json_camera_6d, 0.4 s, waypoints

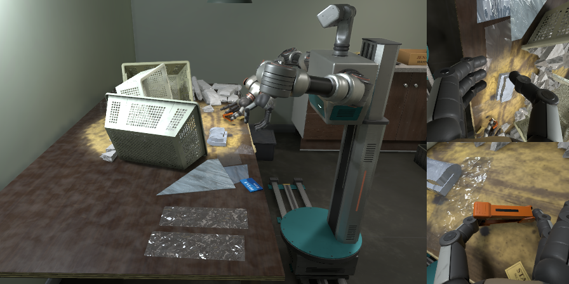R 99 -149 1898, -72 68 -13, -43 -28 86, 82, tips 0 -35 149, 23 101 131, 0 64 150, -23 101 131. L 172 -83 1432, -48 80 37, -88 -44 -19, 36, tips 0 27 144, 23 -26 147, 0 -26 147, -23 -26 147. Base. Camera 1429, 1 -91 -41
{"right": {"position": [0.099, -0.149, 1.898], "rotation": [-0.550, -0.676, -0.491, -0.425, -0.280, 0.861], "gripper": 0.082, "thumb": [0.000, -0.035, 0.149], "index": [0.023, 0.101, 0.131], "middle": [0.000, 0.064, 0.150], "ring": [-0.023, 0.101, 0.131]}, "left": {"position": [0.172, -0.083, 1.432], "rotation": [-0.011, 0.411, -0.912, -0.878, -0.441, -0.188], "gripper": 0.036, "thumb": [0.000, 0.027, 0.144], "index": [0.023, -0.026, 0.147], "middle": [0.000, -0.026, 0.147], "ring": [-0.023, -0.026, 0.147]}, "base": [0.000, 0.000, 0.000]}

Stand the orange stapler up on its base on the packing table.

{"right": {"position": [0.099, -0.137, 1.904], "rotation": [-0.550, -0.676, -0.490, -0.425, -0.279, 0.861], "gripper": 0.067, "thumb": [0.000, -0.014, 0.145], "index": [0.023, 0.105, 0.126], "middle": [0.000, 0.030, 0.153], "ring": [-0.023, 0.105, 0.126]}, "left": {"position": [0.172, -0.083, 1.432], "rotation": [-0.012, 0.411, -0.912, -0.878, -0.441, -0.188], "gripper": 0.036, "thumb": [0.000, 0.027, 0.145], "index": [0.023, -0.026, 0.147], "middle": [0.000, -0.026, 0.147], "ring": [-0.023, -0.026, 0.147]}, "base": [0.000, 0.000, 0.000]}
